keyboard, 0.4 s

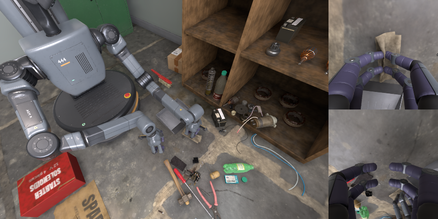R -109 934 414, 18 98 1, -3 0 100, 26, tips 22 -23 156, 22 23 156, -22 23 156, -22 -23 156. L 122 1002 528, 0 100 0, -63 0 -78, 0, tips 22 10 172, 22 -7 170, -22 -9 171, -22 9 171. Camera 1019, -7 80 60, 100 9 0

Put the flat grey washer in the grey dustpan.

L> a1 r18 w2 thumb 0 -4 -3 index 0 5 -4 middle 0 5 -3 ring 0 -4 -4
